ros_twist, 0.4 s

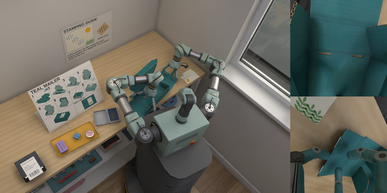R 499 -268 877, -10 22 -97, -41 88 25, 40, tips 0 -28 133, 24 14 132, -24 14 132. L 367 12 866, 0 22 -98, 45 87 19, 142, tips 0 110 127, 97 -56 127, -96 -55 129. Base. Camera -522 665 2360, 49 -36 -79, -46 -88 11

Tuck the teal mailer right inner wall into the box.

right_twist: {linear: {x: -0.016, y: 0.036, z: -0.012}, angular: {x: 0.00, y: 0.00, z: 0.00}}
right_gripper: {position: 0.040}
right_thumb: {thumb_x: 0.000, thumb_y: 0.000, thumb_z: 0.000}
right_index: {index_x: 0.000, index_y: 0.000, index_z: 0.000}
right_middle: {middle_x: 0.000, middle_y: 0.000, middle_z: 0.000}
left_twist: {linear: {x: 0.000, y: 0.000, z: 0.000}, angular: {x: 0.00, y: 0.00, z: 0.00}}
left_gripper: {position: 0.142}
left_thumb: {thumb_x: 0.000, thumb_y: 0.000, thumb_z: 0.000}
left_index: {index_x: 0.000, index_y: 0.003, index_z: 0.002}
left_middle: {middle_x: 0.000, middle_y: 0.000, middle_z: 0.000}
cmd_vel: {linear: {x: 0.000, y: 0.000}, angular: {z: 0.000}}
